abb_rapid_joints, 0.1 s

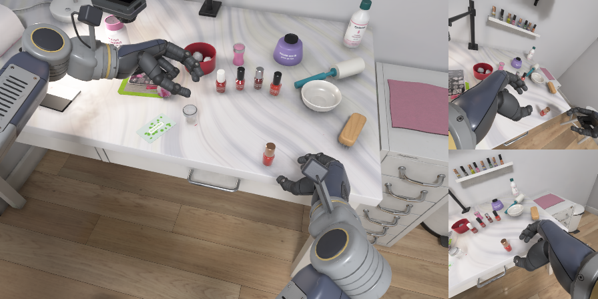R joints 88 27 -51 92 59 -63 20, 500 -423 95, 47 59 -66, 78 -62 -1, 41, tips 15 19 124, 23 75 126, 6 76 125, -10 40 66, -22 39 60. L joints -59 65 73 66 -1 -62 -1, 595 -199 180, -9 -85 -52, -99 10 0, 36, tips 15 -22 124, 24 -72 126, 6 -72 125, -10 -40 66, -21 -39 60. Torso joints 509. Camera 168 -367 585, 58 13 -81, 24 -97 1
T_ROB_R: MoveAbsJ [88.0,27.4,-51.1,92.2,59.5,-63.2,20.2], vmax, fine, tool0;
T_ROB_R: g_MoveTo 41.4;
T_ROB_R: Set_thumb [15.2,19.0,124.5];
T_ROB_R: Set_index [23.4,75.1,125.7];
T_ROB_R: Set_middle [6.0,75.6,125.3];
T_ROB_R: Set_ring [-9.7,40.2,66.4];
T_ROB_R: Set_little [-21.6,38.9,59.7];
T_ROB_L: MoveAbsJ [-59.1,64.9,73.0,66.1,-1.0,-61.9,-0.8], vmax, fine, tool0;
T_ROB_L: g_MoveTo 35.6;
T_ROB_L: Set_thumb [15.3,-21.7,124.4];
T_ROB_L: Set_index [23.6,-72.5,125.7];
T_ROB_L: Set_middle [5.9,-72.2,125.3];
T_ROB_L: Set_ring [-9.7,-40.0,66.4];
T_ROB_L: Set_little [-21.2,-39.1,59.8];
Set_torso [508.7];

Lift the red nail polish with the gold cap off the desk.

T_ROB_R: MoveAbsJ [86.3,22.4,-50.4,89.4,59.0,-55.5,19.8], vmax, fine, tool0;
T_ROB_R: g_MoveTo 41.7;
T_ROB_R: Set_thumb [15.3,18.7,124.5];
T_ROB_R: Set_index [23.3,75.3,125.7];
T_ROB_R: Set_middle [6.0,75.8,125.4];
T_ROB_R: Set_ring [-9.8,40.2,66.5];
T_ROB_R: Set_little [-20.6,39.6,59.3];
T_ROB_L: MoveAbsJ [-55.9,63.6,76.1,58.6,9.2,-57.9,-6.3], vmax, fine, tool0;
T_ROB_L: g_MoveTo 36.2;
T_ROB_L: Set_thumb [15.4,-21.3,124.4];
T_ROB_L: Set_index [23.5,-72.7,125.7];
T_ROB_L: Set_middle [5.8,-72.4,125.4];
T_ROB_L: Set_ring [-9.7,-40.0,66.5];
T_ROB_L: Set_little [-21.0,-39.1,59.9];
